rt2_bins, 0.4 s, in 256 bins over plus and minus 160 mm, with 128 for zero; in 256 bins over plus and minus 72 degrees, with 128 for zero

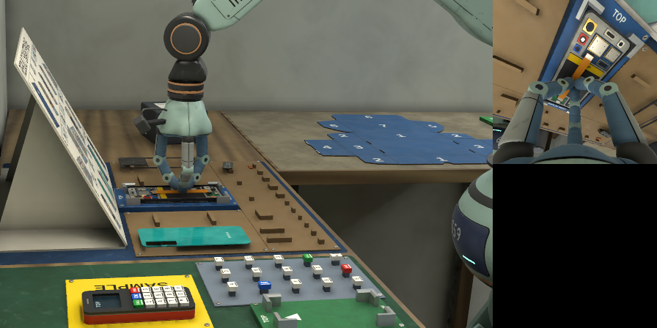R 548 -63 28, 0 0 -100, 12 -99 0, 1, tips 0 -9 145, 6 4 144, -8 4 144. Base. Camera 622 1274 435, -13 -96 -26, -99 12 6

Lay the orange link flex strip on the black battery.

0 128 128 128 128 128 128 218 128 118 131 138 134 132 119 133 132 128 128 128
